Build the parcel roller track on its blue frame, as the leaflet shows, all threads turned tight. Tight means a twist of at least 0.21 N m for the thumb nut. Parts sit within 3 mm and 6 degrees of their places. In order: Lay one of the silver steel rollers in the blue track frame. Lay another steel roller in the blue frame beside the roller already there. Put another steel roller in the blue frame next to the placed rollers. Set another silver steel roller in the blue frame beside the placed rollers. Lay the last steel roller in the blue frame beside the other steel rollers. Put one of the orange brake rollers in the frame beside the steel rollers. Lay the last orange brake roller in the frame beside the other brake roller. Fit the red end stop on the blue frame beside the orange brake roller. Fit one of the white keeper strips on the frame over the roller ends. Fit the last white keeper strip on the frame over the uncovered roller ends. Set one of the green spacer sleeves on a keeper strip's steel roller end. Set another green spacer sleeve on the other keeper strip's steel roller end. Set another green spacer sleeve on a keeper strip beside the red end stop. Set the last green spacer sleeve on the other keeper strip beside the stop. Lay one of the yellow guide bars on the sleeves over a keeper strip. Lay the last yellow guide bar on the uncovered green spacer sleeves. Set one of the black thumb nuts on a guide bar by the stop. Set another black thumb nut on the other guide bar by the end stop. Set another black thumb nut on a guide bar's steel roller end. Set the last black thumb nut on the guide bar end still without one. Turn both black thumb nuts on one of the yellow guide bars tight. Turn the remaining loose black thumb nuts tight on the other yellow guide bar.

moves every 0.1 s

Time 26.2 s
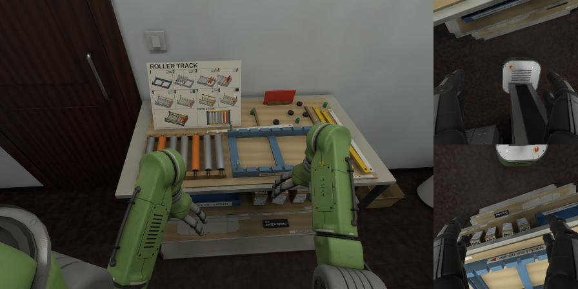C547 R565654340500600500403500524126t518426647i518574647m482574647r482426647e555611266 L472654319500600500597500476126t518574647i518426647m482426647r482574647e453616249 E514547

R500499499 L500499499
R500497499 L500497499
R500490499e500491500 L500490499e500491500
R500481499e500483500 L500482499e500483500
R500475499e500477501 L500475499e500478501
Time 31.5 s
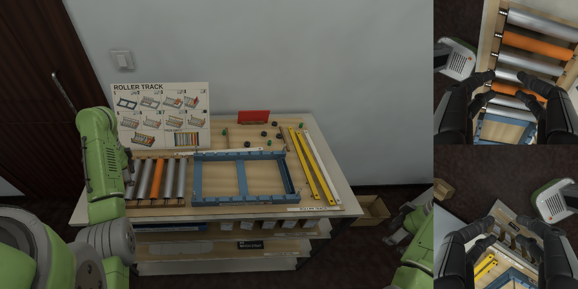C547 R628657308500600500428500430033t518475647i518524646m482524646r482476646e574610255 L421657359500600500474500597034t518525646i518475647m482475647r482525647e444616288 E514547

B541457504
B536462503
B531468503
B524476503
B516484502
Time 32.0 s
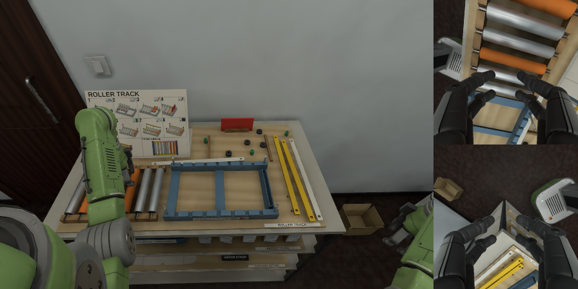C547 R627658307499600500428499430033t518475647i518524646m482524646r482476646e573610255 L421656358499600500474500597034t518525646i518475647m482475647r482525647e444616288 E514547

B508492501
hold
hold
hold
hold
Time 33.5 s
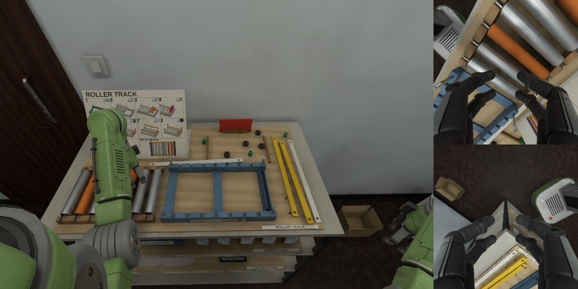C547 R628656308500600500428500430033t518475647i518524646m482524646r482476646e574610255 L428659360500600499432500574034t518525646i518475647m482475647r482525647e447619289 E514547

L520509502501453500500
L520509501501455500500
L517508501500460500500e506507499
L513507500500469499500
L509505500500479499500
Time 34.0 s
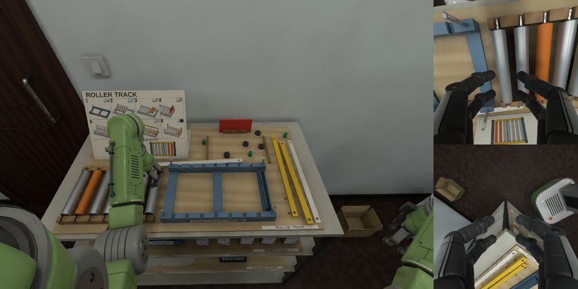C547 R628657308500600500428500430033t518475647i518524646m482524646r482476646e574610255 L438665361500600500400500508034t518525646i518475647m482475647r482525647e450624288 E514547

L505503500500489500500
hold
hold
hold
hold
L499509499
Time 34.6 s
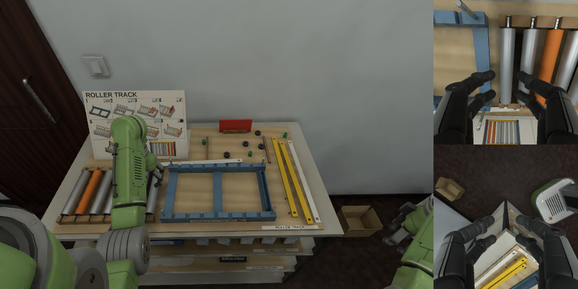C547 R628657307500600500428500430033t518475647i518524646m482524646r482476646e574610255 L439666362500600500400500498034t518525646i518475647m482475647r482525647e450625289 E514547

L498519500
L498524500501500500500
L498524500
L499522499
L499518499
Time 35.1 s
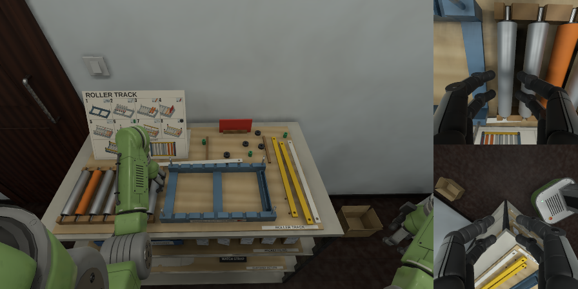C547 R628657307500600500428500430033t518475647i518524646m482524646r482476646e574610255 L438677362500600500400500498034t518525646i518475647m482475647r482525647e450631287 E514547

L500515499
L500512499
L500506499
hold
hold
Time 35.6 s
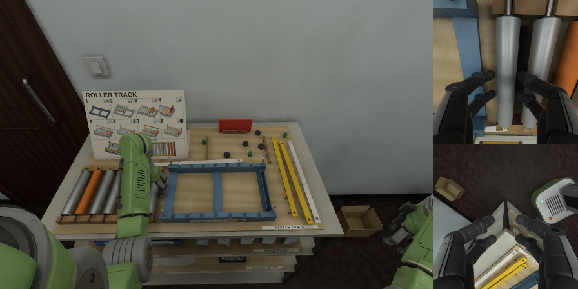C547 R628657308500600500428500430033t518475647i518524646m482524646r482476646e574610255 L438682362500600501400500498034t518525646i518475647m482475647r482524646e450634287 E514547

L499501499t500496500i500505500m500505500r500496500
hold
L499502499t500496500i500505500m500505500r500501500
Lt500499500i500502500m500502500r500499500
Lt500487495i500519492m500519492r500481493
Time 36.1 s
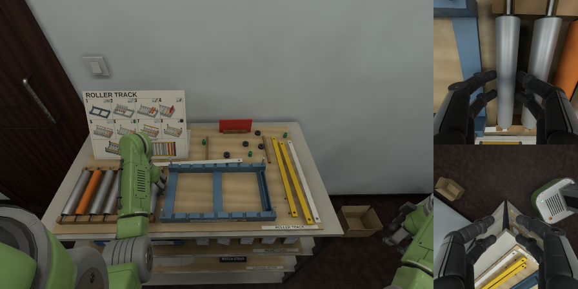C547 R628657308500600500428500430033t518475647i518524646m482524646r482476646e574610255 L438682362499600501400499498029t518523647i518478647m482478647r482523646e450634287 E514547

Lt500474488i500536481m500536481r500464482
Lt500466482i500545471m500545471r500454471
Lt500468483i500544473m500544473r500455472
L499499499
L499490499i500544473r500456473
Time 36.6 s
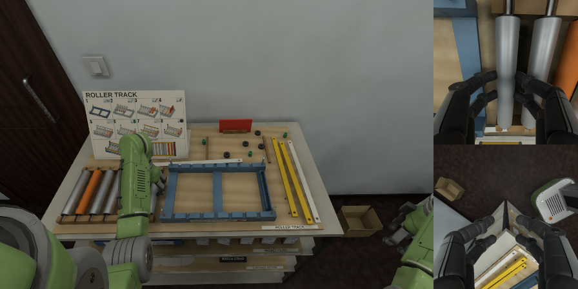C547 R628657308500600500428500430033t518475647i518524646m482524646r482476646e574610255 L438682362499600501400500498024t518520645i518480646m482480646r482520645e450634287 E514547

L501477499
L507462500
L514453499
L523451500
L531457500
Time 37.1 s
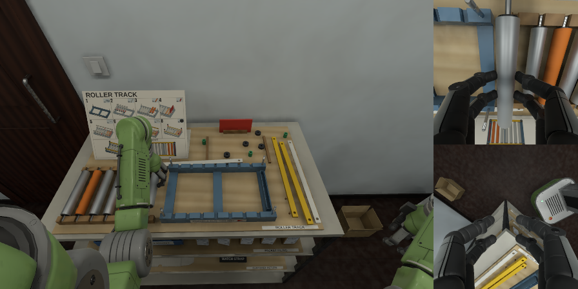C547 R628657307500600500428500430033t518475647i518524646m482524646r482476646e574610255 L444664362500600501400500498024t518520645i518480646m482480646r482520645e452626288 E514547

L539477500499499499500
L542500500
L532522500
L517534500
L506532499
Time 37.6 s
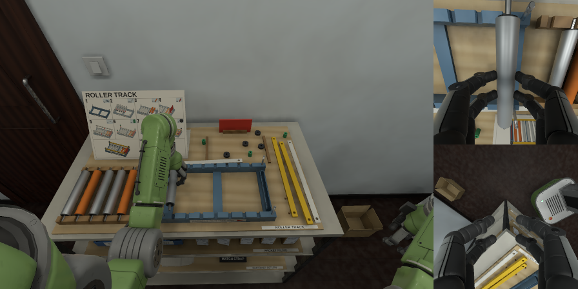C547 R628657308500600500428500430033t518475647i518524646m482524646r482476646e573610255 L460665363500600500400500497024t518520645i518480646m482480646r482520645e456628289 E514547

L502522499
L501510499
L500503499501500500500
hold
hold
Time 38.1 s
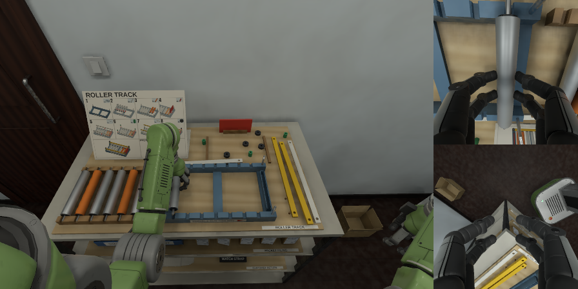C547 R628657307500600500428500430033t518475647i518524646m482524646r482476646e574610255 L462673363500600500400500497024t518520645i518480646m482480646r482520645e457632288 E514547

L499503499501501500500
L499508499
L499510498
L499508499
L499507499
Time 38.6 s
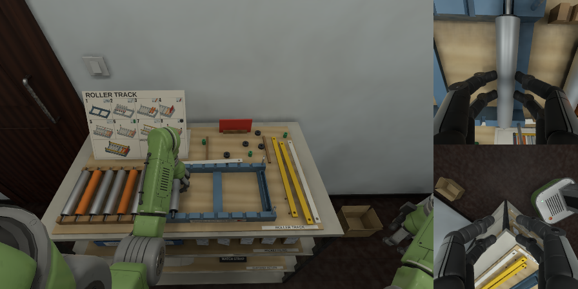C547 R628657307500600500428500430033t518475647i518524646m482524646r482476646e574610255 L461677362500600501400500498024t518520645i518480646m482480646r482520645e457634287 E514547

L499506499
L499504498
hold
L500499499
hold
Lt500476489i500535482m500535482r500465482
Lt500492497i500513496m500513496r500487496
Lt500501500i500500501m500499500r500500501
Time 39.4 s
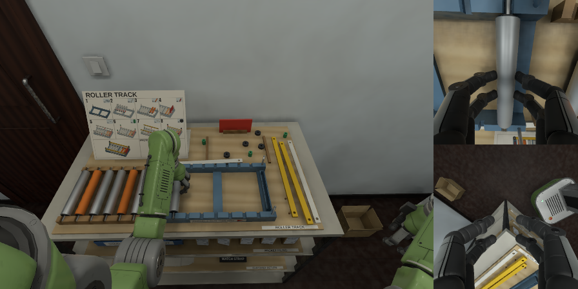C547 R628657307500600500428500430033t518475647i518524646m482524646r482476646e574610255 L461679362500600501400500498024t518520645i518480646m482480646r482520646e456635287 E514547

Lt500501500i500499500r500501500
Lt500501500i500499500m500499500r500501500
Li500500499r500500499
L499498499
L497488499
L491478499m500501499
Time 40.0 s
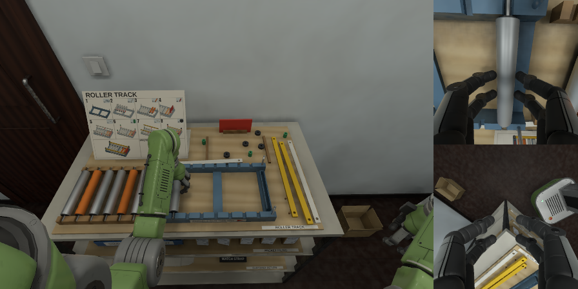C547 R628657307500600500428500430033t518475647i518524646m482524646r482476646e574610255 L461679362500600501400500498029t518523646i518478646m482477646r482522646e456634287 E514547

L475480499i500499500m500499500r500501500
L459490498t500501500i500498500m500498500r500502500
L450499498t500502501i500498501r500502501
L449505498i500498501r500502501
L452506499m500499501
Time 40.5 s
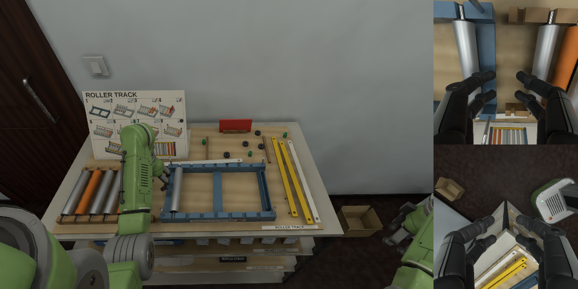C547 R628657308500600500428500430033t518475647i518524646m482524646r482476646e574610255 L441673362501600501400501498032t518524646i518476646m482476646r482524646e450632288 E514547

L457505499499500501500t500501500
L468504498m500499500
L479502498
L489501499
hold
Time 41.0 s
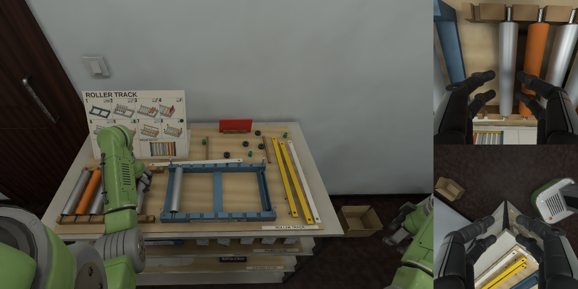C547 R628657307500600500428500430033t518475647i518524646m482524646r482476646e574610255 L426675362500600500400500498034t518525646i518475647m482475646r482525647e446631289 E514547

hold
hold
hold
L500507499500499500500
L499515499
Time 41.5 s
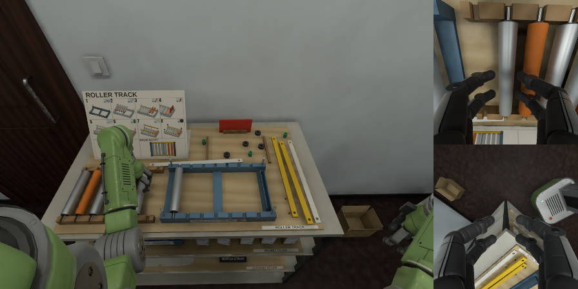C547 R628657308500600500428500430033t518475647i518524646m482524646r482476646e574610255 L426676362500600500400500498034t518525646i518475647m482475646r482525647e446632289 E514547

L499517499
L500514500
L500508499
Lr500501500
Lr500502500
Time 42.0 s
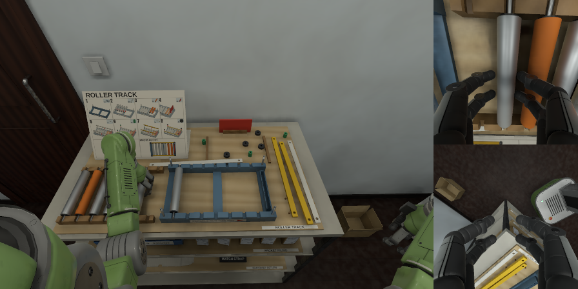C547 R628657308500600500428500430033t518475647i518524646m482524646r482476646e574610255 L426682362500600500400500497034t518525646i518475647m482475646r482523646e446634289 E514547

Lr500503500
L499501499r500503501
hold
Lr500504501
Lr500504501
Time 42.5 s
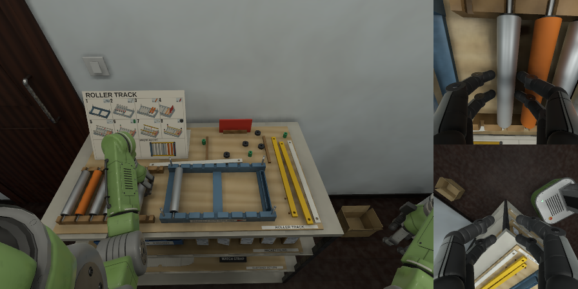C547 R628657308500600500428500430033t518475647i518524646m482524646r482476646e574610255 L426682362499600500400499497034t518525646i518475647m482475646r482523646e446634289 E514547

hold
Lr500505501
hold
hold
Lr500505501
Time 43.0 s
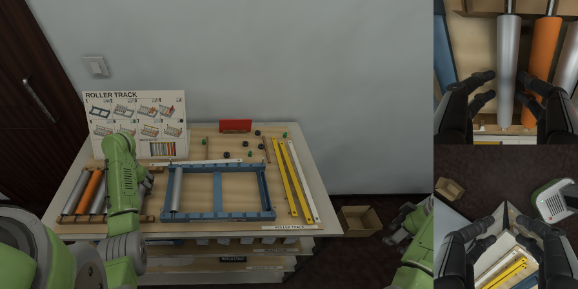C547 R628657308500600500428500430033t518475647i518524646m482524646r482476646e573610255 L426682362499600500400499497034t518525646i518475647m482475646r482524647e446634289 E514547

Lt500498500i500503500m500502500r500501501
L499502499t500496500i500505500m500504500r500496500
Lt500496500i500505500m500504500r500495500
L499502499t500496500i500505500m500504500r500501500
L499503499t500495498i500509497m500508498r500492497
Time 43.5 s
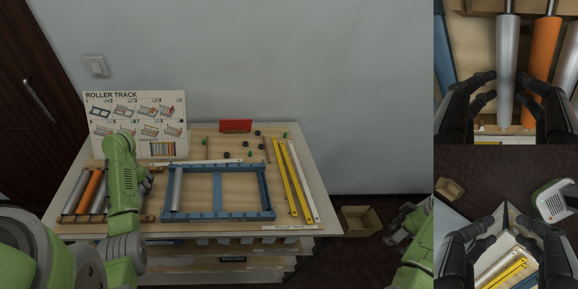C547 R628657308500600500428500430033t518475647i518524646m482524646r482476646e574610255 L426682362499600500400499497028t518522647i518478647m482477647r482522647e446634289 E514547

Lt500482493i500528488m500526489r500473488
Lt500471486i500542475m500541477r500459477
Lt500468483i500546470m500545472r500455472
Lm500544473
Li500545471
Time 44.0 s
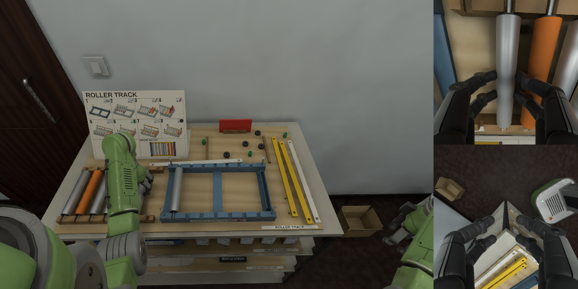C547 R628657308500600500428500430033t518475647i518524646m482524646r482476646e574610255 L426683363499600501400499497024t518520645i518480646m482480646r482519646e446634289 E514547

L500501498
L500491498
L501478498
L511464500
L524457499
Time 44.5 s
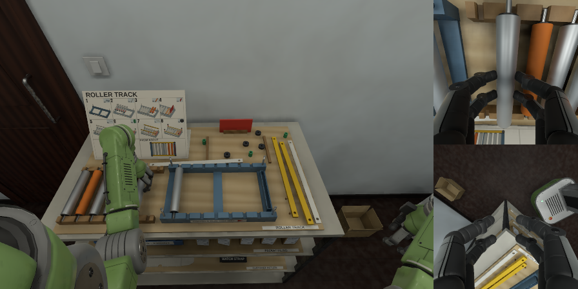C547 R628657307500600500428500430033t518475647i518524646m482524646r482476646e574610255 L429673362500600500400500497024t518520645i518480646m482480646r482519646e447631289 E514547

L537459499
L546465500
L550471501
L551477501
L550495500
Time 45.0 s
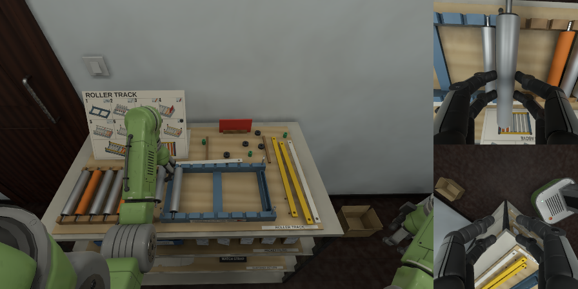C547 R628657308500600500428500430033t518475647i518524646m482524646r482476646e574610255 L453658363499600500400499497024t518520645i518480646m482480646r482519646e453623290 E514547

L547516499
L542528499
L537530500
L528525500
L518518499
